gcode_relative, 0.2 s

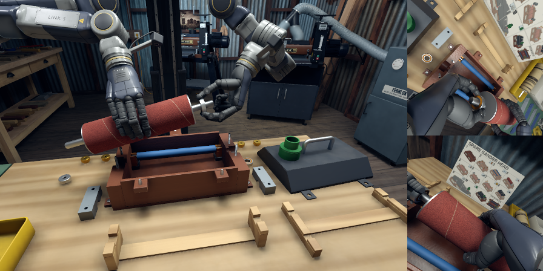R 452 -81 172, 1 18 -98, 100 7 2, 66, tips 15 9 125, 20 91 127, 3 90 126, -13 90 121, -28 99 105. L 450 67 208, 4 -97 -22, -35 -22 91, 26, tips 19 -25 124, 24 -67 125, 6 -65 125, -10 -43 56, -22 -42 51. Base. Camera 936 -27 397, -86 16 -48, 19 98 0

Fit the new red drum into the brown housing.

T1 G91 G1 X0.0 Y0.0 Z0.0 A0.0 B0.0 C0.0 S50.5
T2 G91 G1 X-0.4 Y-1.2 Z0.0 A1.2 B-14.3 C-3.4 S10.7
T2 M100 (thumb) -1.7 0.0 1.0
